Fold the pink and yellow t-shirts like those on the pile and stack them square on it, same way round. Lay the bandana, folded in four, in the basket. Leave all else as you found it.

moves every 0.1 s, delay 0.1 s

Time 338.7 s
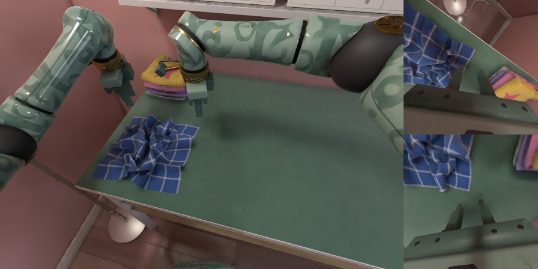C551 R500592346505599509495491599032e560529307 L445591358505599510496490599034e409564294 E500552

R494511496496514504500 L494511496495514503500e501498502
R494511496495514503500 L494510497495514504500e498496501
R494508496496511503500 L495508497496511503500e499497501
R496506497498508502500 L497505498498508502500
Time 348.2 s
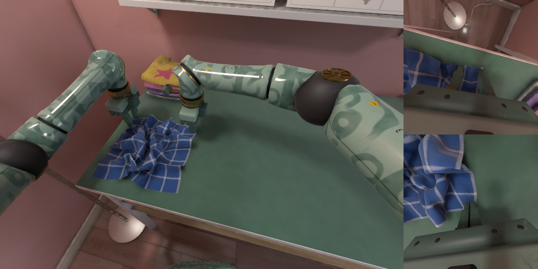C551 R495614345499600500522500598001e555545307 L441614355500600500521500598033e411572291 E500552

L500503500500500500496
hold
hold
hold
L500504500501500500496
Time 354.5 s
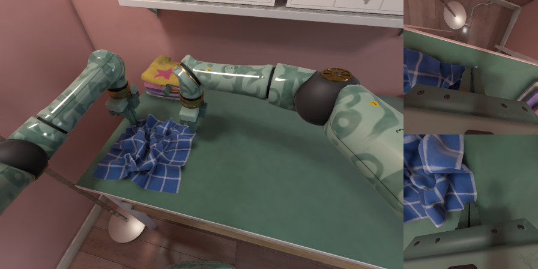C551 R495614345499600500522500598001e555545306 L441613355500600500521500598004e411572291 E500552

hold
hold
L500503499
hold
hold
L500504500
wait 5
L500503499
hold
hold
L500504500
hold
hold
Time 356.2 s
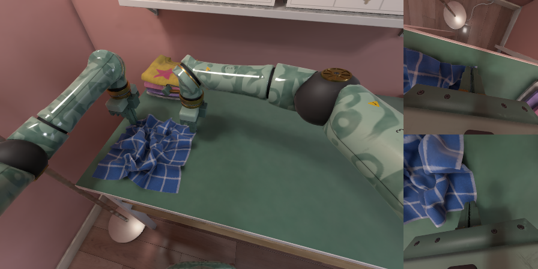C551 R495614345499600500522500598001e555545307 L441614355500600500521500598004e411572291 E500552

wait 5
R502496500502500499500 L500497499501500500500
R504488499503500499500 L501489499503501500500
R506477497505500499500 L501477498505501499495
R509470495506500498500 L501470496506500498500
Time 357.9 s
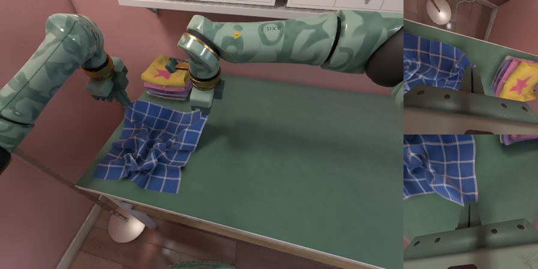C551 R508584340505597525521474594001e575521305 L444585351505597525521474594002e399563288 E500552

R514468496508501498500 L506472495508500498500e494491499
R513468496509500498500 L507471495508501498500e495492499
R514468496509500497500 L507471495509500498500
R513469496508500497500 L506473495509500498500
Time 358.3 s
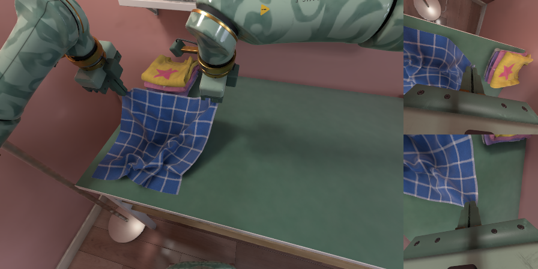C551 R514570339508592538520462590001e580511301 L447573349508593537521462590002e397559288 E500552

R510475497507500498500 L505478496507500498500
R508482498505500499500 L504485497505500499500
R504491499 L502492499
R501497500
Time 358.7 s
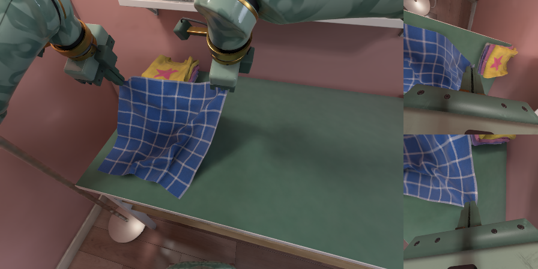C551 R518561338510588546519453586001e583506298 L449565348510588546519453586002e395557288 E500552

hold
hold
hold
R500499499
hold
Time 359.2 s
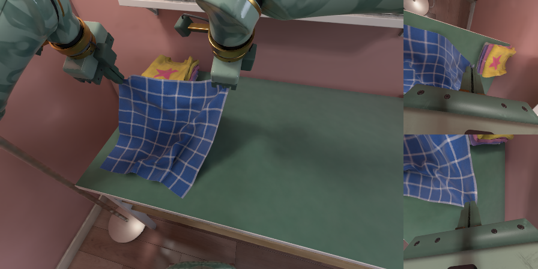C551 R518560338510588546519453586001e583506298 L449564348509588546519453586002e396557288 E500552

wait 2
R505493502502499499500 L503493501502499499500
R510486505504498499500 L505486502504498499500
R516477509505497499500 L508478503506497499500
R519471512507496499500 L510472504507496498500
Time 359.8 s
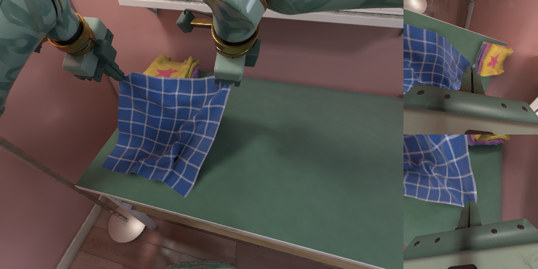C551 R521557340510587549517450585001e587503296 L450561349509587549517450585002e397554289 E500552

R521468513508495499500 L511470505508495498500e509487510
R522468513508495499500 L511470505508495498500e510487510
R522469513508495499500 L512470504508495499500e510484510
R522469513509494499500 L512469503508494499500
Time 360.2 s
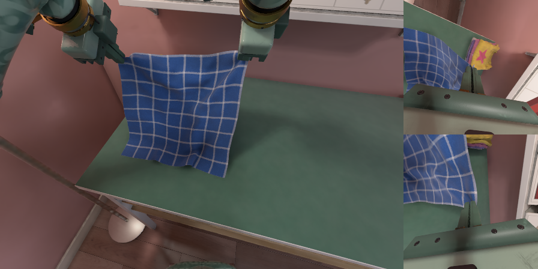C551 R530543346507581559510441580001e596499290 L455548351508580559510441580002e400547293 E500552

R522469513509494499500 L514468503508493499500
R521470513508494499500 L514469502508493499500
R518476510506494499500 L512475501507495499500
R513482507505495499500 L509482500505496500500
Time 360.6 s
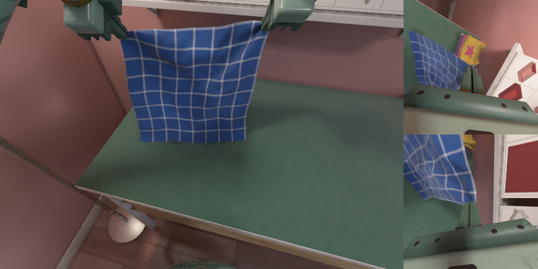C551 R540530352501572569501431572001e604498284 L461534353502572569501431572002e405538297 E500552

R506490504 L505490500503498500500
hold
hold
hold
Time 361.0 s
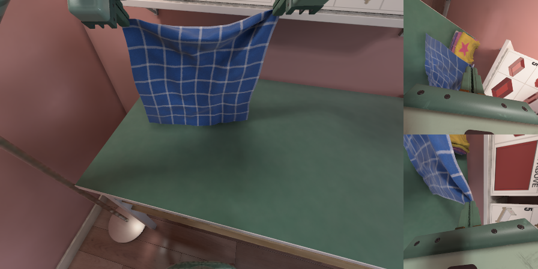C551 R541527353500571571499429571001e606498283 L463532353500571571500429571002e406536298 E500552

hold
hold
hold
L500499500500499500500
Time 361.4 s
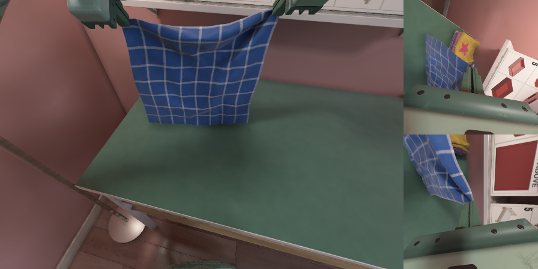C551 R541527353500571571499429571001e606498283 L462532353501571571500429571002e406536298 E500552

hold
L500499499
hold
hold
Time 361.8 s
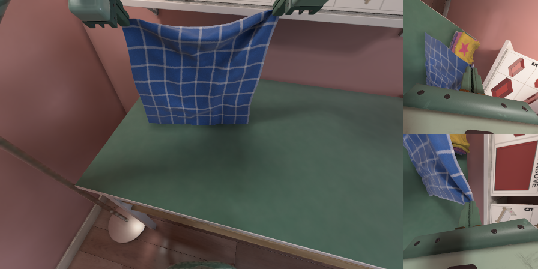C551 R541527353500571571499429571001e606498283 L462531353500571571499429571002e406535298 E500552

hold
hold
hold
hold
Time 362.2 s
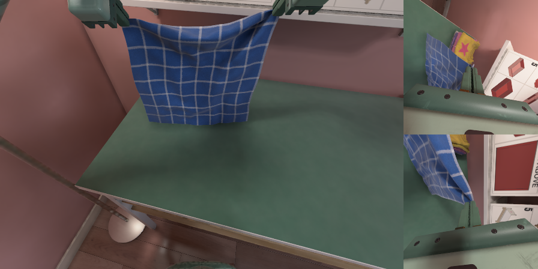C551 R541527353500571571499429571001e606498283 L462531353500571571499429571002e406535298 E500552

hold
hold
hold
hold
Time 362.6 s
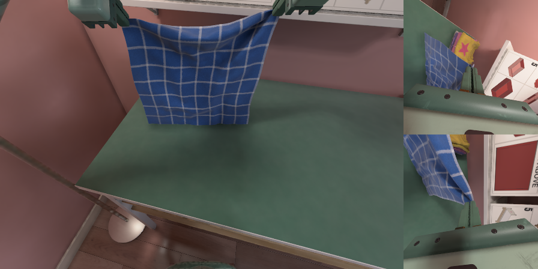C551 R541527353500571571499429571001e606498283 L462531353500571571499429571002e406535298 E500552

hold
hold
hold
hold
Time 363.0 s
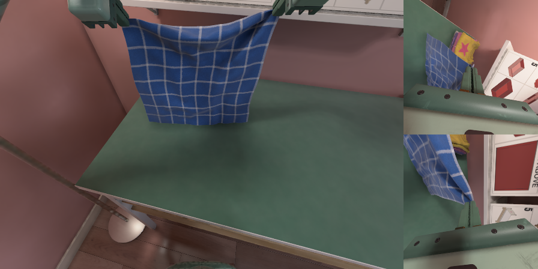C551 R541527353500571571499429571001e606498283 L462531353500571571499429571002e406535298 E500552

hold
hold
B500499499
B500493497
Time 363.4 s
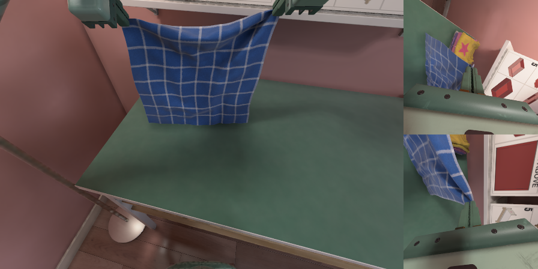C551 R541527353500571571499429571001e606498283 L462531353500571571499429571002e406535298 E500552

B500483493
B499473489
B499464484
B498456481
